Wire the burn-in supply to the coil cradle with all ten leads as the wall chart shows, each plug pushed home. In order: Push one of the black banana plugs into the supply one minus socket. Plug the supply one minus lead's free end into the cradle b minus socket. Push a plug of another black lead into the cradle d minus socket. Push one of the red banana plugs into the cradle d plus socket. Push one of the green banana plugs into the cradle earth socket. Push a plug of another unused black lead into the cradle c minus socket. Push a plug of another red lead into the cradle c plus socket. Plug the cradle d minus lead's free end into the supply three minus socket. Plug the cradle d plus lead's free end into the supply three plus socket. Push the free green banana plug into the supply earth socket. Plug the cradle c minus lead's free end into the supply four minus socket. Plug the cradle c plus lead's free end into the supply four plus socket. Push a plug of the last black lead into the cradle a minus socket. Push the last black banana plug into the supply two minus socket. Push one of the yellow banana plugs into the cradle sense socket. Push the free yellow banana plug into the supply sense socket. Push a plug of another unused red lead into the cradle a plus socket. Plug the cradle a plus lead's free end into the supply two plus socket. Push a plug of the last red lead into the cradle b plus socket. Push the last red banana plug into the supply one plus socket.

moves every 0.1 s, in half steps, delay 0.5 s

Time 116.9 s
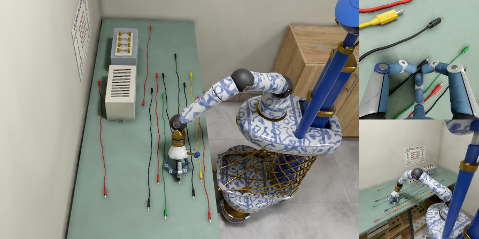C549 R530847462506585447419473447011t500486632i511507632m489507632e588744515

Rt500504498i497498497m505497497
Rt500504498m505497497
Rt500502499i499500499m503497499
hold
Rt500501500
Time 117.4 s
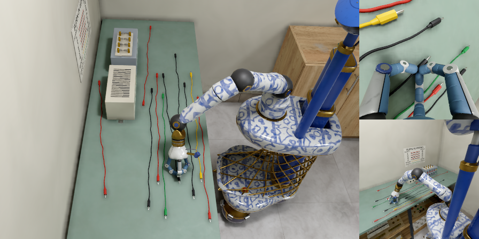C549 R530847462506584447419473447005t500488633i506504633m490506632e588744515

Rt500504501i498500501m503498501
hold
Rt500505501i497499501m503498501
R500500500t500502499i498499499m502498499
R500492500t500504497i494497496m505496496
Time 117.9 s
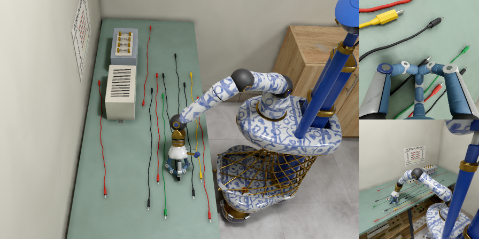C549 R530847462506585447419473447001t500490632i506502631m493505631e588744515

R500480500t500506495i491495493m508494493
R500464504t500507495m509494493
R499452510e518476503
R498444513
R498440513
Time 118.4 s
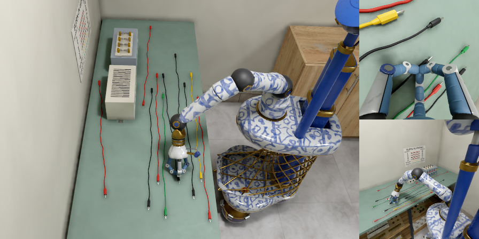C549 R530846463506585447419473447000t500492634i506503634m494505634e588744516

R499458510
hold
Rt500505496i493497495m507496495
Rt500502498i496499498m503498498
hold
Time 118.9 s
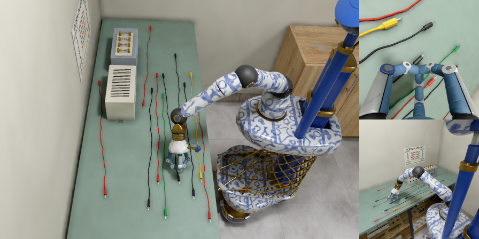C549 R530837464506585447419473447000t500493633i506503633m494504633e591738517

R500510507502498499500t500499498i500501498m500499498
R498520515t500493499i506504499m494503499
R498516513t500489501i511507500m490505500
Rt500490501m490505501
Rt500495500m494504500
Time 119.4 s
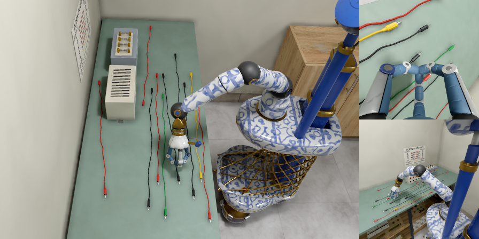C549 R530831465506585447419473447000t500492633i506503633m494504633e593736518

hold
hold
hold
hold
hold
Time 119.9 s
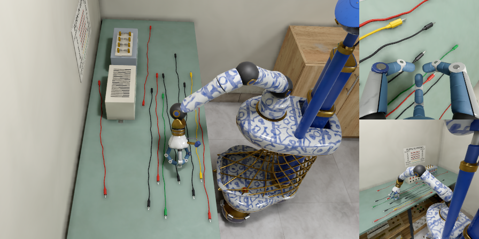C549 R530834467507585448420474446021t500481633i515509632m484508633e591737518

R500520500t500505500i496498500m504498500
R499540498500498500500
R498544497t500501500i499499500m501500500
R499536498t500502498i496498497m503498498
R500530500t500501500i499499500m501499500
R502526499t500502499i497498499m502498499
R501516490t500502499i496498498m503498498
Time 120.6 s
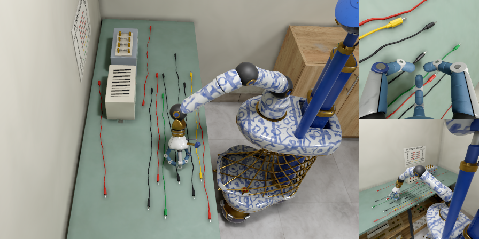C549 R530837467507585448420474446019t500483633i515509633m485509632e591738518

R503508482t500500501i500500501m500500501
R505504478
R505502478t500499501
R501500486
R500500496
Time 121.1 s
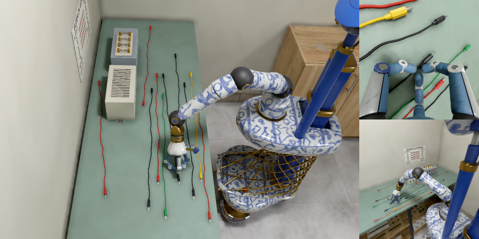C549 R530846467508585448420474446012t500486632i512507632m487507632e587743517

hold
Rt500503500i497498500m502499500
Rt500505500i495497500m504498500
Rt500505500m504498500
Rt500505500i495497500m504497500
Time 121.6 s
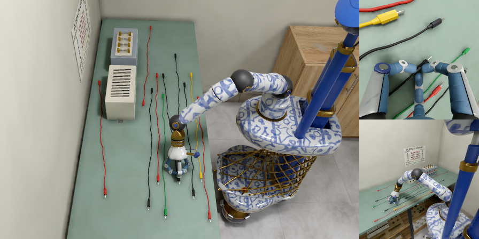C549 R530847462508585448420474446013t500485632i512507633m487507633e587745515

Rt500499500i495497500m500499500
Rt500502498i498499498m503497497
Rt500504496i497498496m506496494
Rt500504497i497499496m506497495
Rt500503498i498499498m504497497
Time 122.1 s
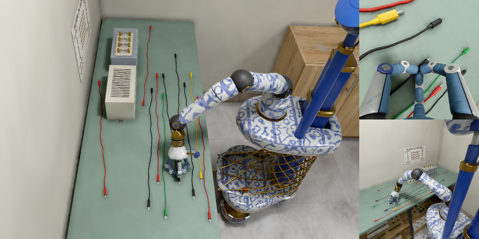C549 R530847462508585448420474446005t500489633i508505633m490506634e587745515

Rt500501500i499500500
Rm501499500
Rt500503501i498499502m503498501
Rt500504501
R500500500
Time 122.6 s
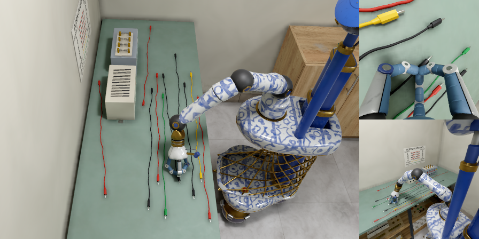C549 R530847462508585448420474446000t500491631i505503631m492505631e587744515

R500490500t500502498i497498498m502498498
R500478500500498500500t500505497i494496496m506496496
R500464504t500506495i492495494m508495494e513482499
R499452510t500507496i491495494m509495494
R497444511t500507495m509495493
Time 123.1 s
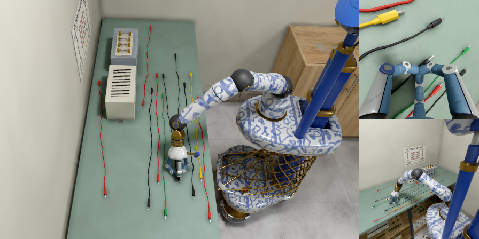C549 R530847462508585448420474446000t500492634i505503633m493505633e587744515

R498462508500500500500
hold
hold
R497506507
R493510511t500503496i495497495m505497495
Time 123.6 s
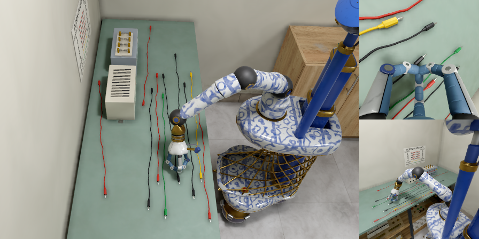C549 R530838464508585448421474445000t500493633i505503633m493504633e590741516

R493508509t500496498i503502498m498501497
Rt500489500i510507499m491505499
Rt500488501i512508501m490506500
hold
Rt500497500i505502501m496502501
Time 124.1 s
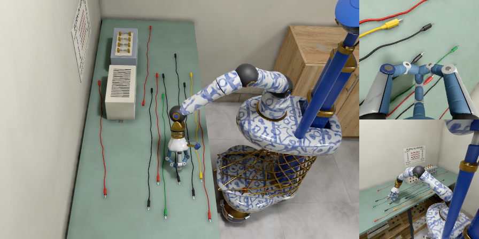C549 R529835465508585448421473445000t500493633i505503633m493504633e591738517

hold
Rt500501500i500499500m500500501
Rt500501500
Rm501500500
hold
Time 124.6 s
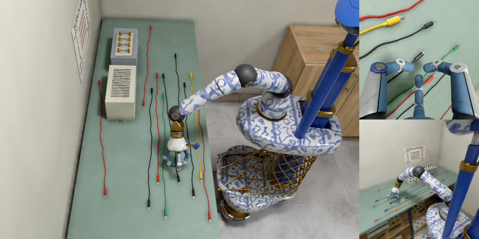C549 R529836466508585448421474445024t500480633i517510633m483509632e590739517

hold
R501520490500498500500t500504500i497498500m503498500
R504542479499494498500t500502499i498499499m502499499
R503548477t500503498i495497497m505497497
R501540483500496500500t500500499i499500500m501500500
R503532489t500502499i498499499m503498499
R501526490t500501501i500500501m500500501
R501516495t500500501i499499500m501499500
Rt500502499i496498498m503498498
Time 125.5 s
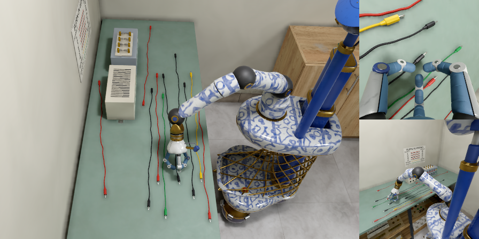C549 R529841464509585448422474444018t500483633i515508633m485509633e588742516

hold
hold
Rt500501500m501499500
hold
hold
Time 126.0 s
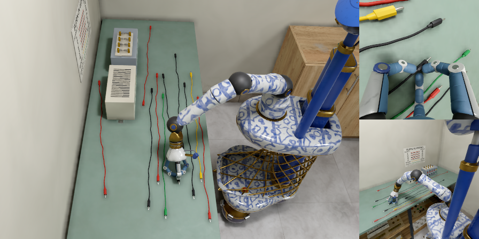C549 R530848461510585448423474442013t500485632i513507632m489507631e586747514

R500504500i499499501m501499500
R500500500
R500490500
R501478502m501499499
R500462507t500503499i498499499m502498498
R497450511t500502500i498499500m501498500
R497442514i499500500m501499500
R498444513500500500500m501498500e517472506
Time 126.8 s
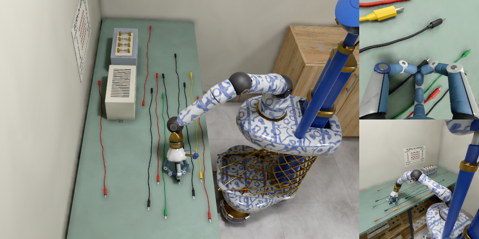C549 R530848460510585448423474442008t500486631i510506630m491506630e586747514

R500464507m502498499
R499488503t500502499i500499500
hold
Ri499499500
hold
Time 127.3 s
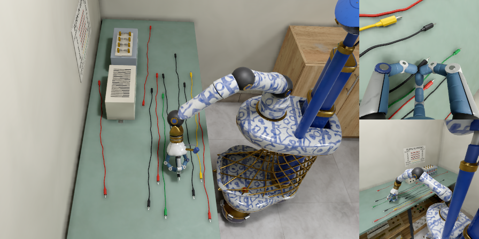C549 R529836463510585448423474442006t500487632i508505630m491506631e590740517

R496494509503506501500
R491486528507520500500m503497498
R487482545510530501500m502497498
R483480552513534502500t500503499m503497498
R479484559513536499500i499499499m504497496
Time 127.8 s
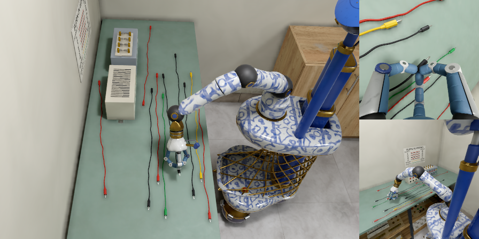C549 R529833463510585448423474442005t500487632i508504630m491506631e590739517

R481490561513538499500t500504498i498499499m504496496
R479494562512538497500t500504497i497499498m505495495
R478496560511538498500t500505497i496498498m505496497
R477500563508538498500t500506497i496498498e511494496
R478502565508540498500m505495496
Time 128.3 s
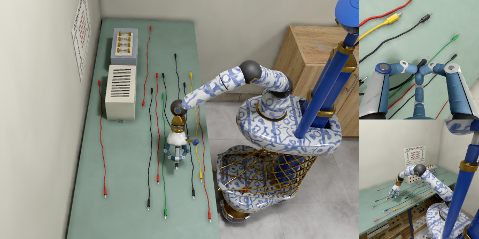C549 R526830472500588453413476457005t500487632i507504630m492506631e594734518

R477502563506540499500m506494496
R478502565504540500500
R478502565500540500500
R478502565498540501500t500506496i496499498
R478502565498538504500
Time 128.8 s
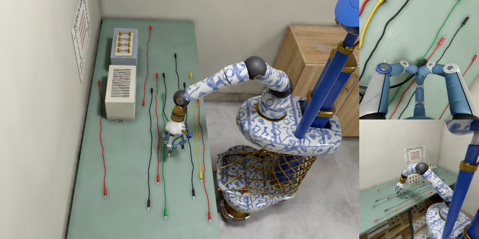C549 R520829489487592463403481487003t500488632i506503629m492507632e598730519

R479502562497538507500
R479502562495538508500
R480502563495538510500
R479502562493538511500e500494512
R481502561494538513500
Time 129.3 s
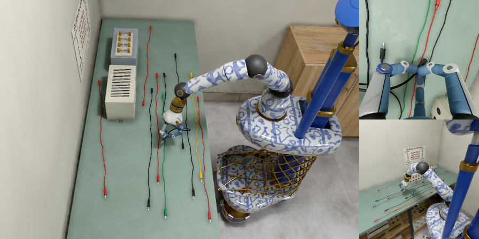C549 R514829506475593472405482524002t500489633i505502630m493507632e598728521

R481504558495536515500
R480502556496536516500
R480502556496536516500
R480502556497536518500t500505497i497499498
R478504557500530516500i498499499m505494496
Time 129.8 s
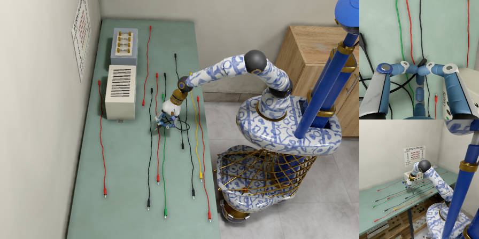C549 R507830524458588479422477559002t500489632i505502630m493507632e598726525

R473510556502520511500i497499498m506494495
R463518548499510505500t500506497i496498498m507494495
R455526538499504503500t500504497i498500499m505495496
R453534523t500505497i498499499m505494496
R455536511i497499498m506494495
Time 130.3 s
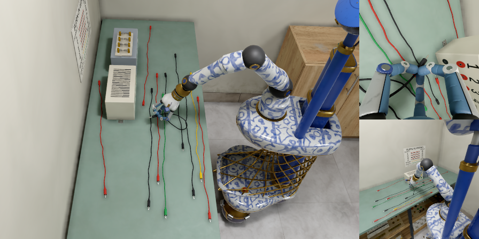C549 R501831540440580493450470581002t500489632i505502630m493507632e596725532

R466526502t500506496i496498497m507493494
hold
R496500498t500505497i497499498m506494495
Ri498499499m505494496
R500500500
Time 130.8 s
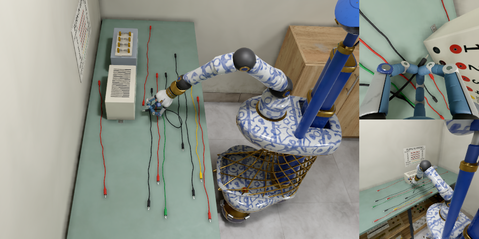C549 R490838550438578497457469584002t500489633i505502630m493507633e586735533

hold
hold
hold
hold
R497498502499508510500e502508476
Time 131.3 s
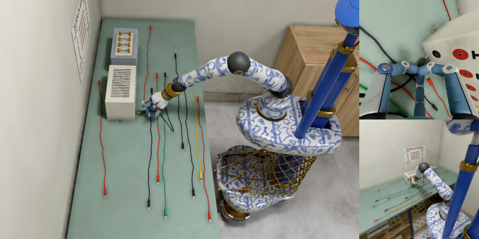C549 R487840550437578497457468584002t500489633i505502630m493507633e584737533

R491494505498514520500
R486492504501514521500
R486494504501510513500i496499498m507494495
R485496502500504507500t500506496i496498497m507494494
R486498499i496499498
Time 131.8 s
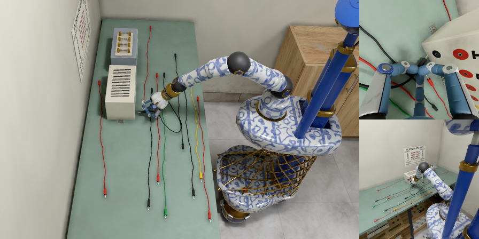C549 R487840551437577497457468585002t500490633i505502630m492507633e584737531

Rt500505497i497499498m506495495
R497500499
Rm506494495
hold
R500500500499500503500t500506496i495498497m508493494
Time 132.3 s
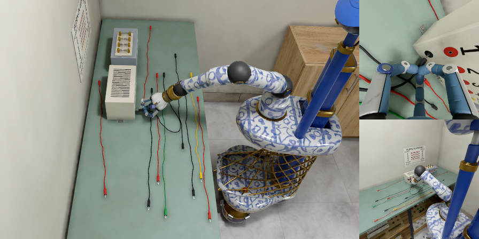C549 R484839551428569502469465588002t500490633i505502631m492506633e584741524

R498502501499494514500t500511492i490495492m513490488
R498502501502488527500t500513491i487493489m516488485
R496500500502486531500t500515489i485492487m518487482
R492498502501488529500t500515488i485492486m519487481
R485498502500494519500
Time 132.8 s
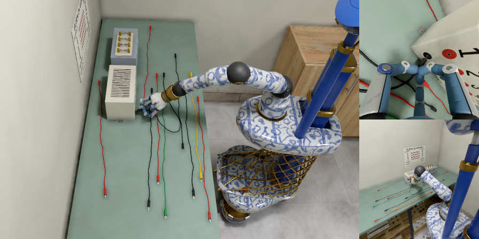C549 R483839551428569502469464588002t500490633i505502631m492506633e584742524

R481500500m520487481
R480498498
R476500498
R477500497
hold
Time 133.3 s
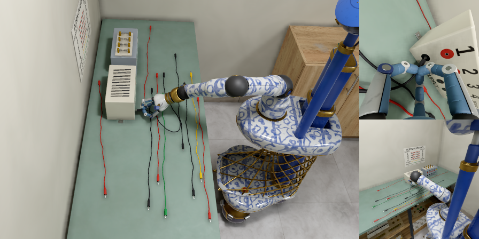C549 R482838551416554495468458585001t500490633i504502630m492506633e583753514

hold
hold
R498498501t500514490i487493489m518488483
R508498502t500507494i496498495m510494490
R508500502t500496499i508505501m497501497
